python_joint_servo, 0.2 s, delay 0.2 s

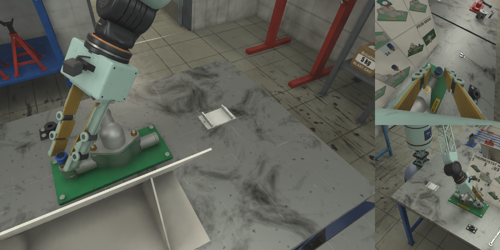R joints 38 64 70 59 37 -109, 1000 -538 88, 60 19 -77, 40 -91 9, 46. Torso joints 228. Camera 923 -121 538, -33 -60 -73, -88 47 2
arm.servo_j([0.666, 1.113, 1.221, 1.032, 0.652, -1.908])
arm.gripper.move(0.046)
torso.move(0.228)

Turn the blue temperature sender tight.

arm.servo_j([0.626, 1.185, 0.918, 0.533, 0.921, -1.855])
